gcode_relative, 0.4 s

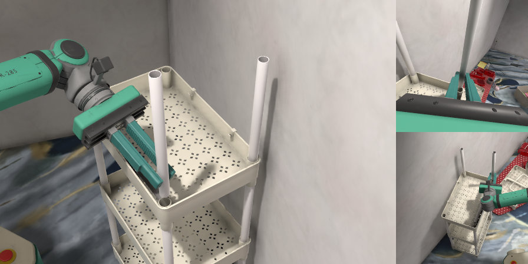R 143 -544 696, -26 -89 -38, -96 28 0, 17. Camera -336 -875 1368, 63 34 -70, 48 -88 0

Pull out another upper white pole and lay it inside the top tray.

G91 G1 X16.4 Y12.0 Z8.8 A13.8 B-6.9 C-3.2 S0.2
